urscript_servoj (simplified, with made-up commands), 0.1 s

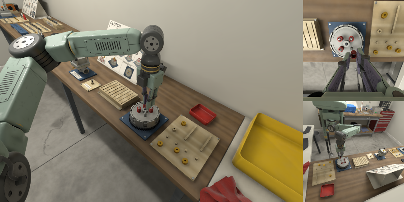R joints -66 103 76 107 73 99 -52, 678 84 148, 0 -1 -100, 14 -99 1, 16. Torso joints 618. Base. Camera 378 -246 547, 52 54 -66, 76 -64 8
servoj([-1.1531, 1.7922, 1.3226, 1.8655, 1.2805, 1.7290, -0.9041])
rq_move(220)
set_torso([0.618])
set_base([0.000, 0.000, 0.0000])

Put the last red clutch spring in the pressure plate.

servoj([-1.1732, 1.7781, 1.3396, 1.8836, 1.2997, 1.7194, -0.8938])
rq_move(228)
